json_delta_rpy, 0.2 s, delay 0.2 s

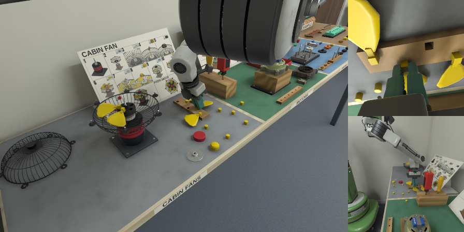R 716 -312 33, 0 -34 -94, 100 1 0, 9. Base. Camera 175 215 531, 65 -48 -59, -63 -78 -7

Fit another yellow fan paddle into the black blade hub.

{"arm": {"position": {"x": 0.3, "y": 2.2, "z": 29.7}, "grip": 0.00}}
